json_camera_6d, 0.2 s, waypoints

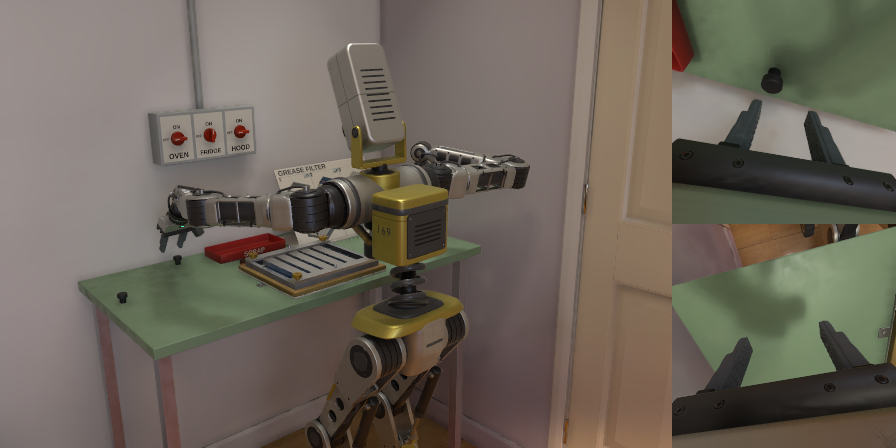R 275 -28 2020, 3 96 27, -78 19 -59, 80. L -522 69 1975, -35 72 60, -72 21 -67, 51. Base. Camera 652, -3 -96 -27
{"right": {"position": [0.275, -0.028, 2.020], "rotation": [0.619, 0.193, -0.761, -0.785, 0.189, -0.590], "gripper": 0.080}, "left": {"position": [-0.522, 0.069, 1.975], "rotation": [0.605, 0.659, -0.447, -0.717, 0.207, -0.666], "gripper": 0.051}, "base": [0.000, 0.000, 0.000]}

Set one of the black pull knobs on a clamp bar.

{"right": {"position": [0.275, -0.027, 2.021], "rotation": [0.619, 0.193, -0.761, -0.785, 0.189, -0.590], "gripper": 0.080}, "left": {"position": [-0.522, 0.070, 1.975], "rotation": [0.605, 0.659, -0.447, -0.717, 0.206, -0.666], "gripper": 0.051}, "base": [-0.001, 0.000, 0.000]}
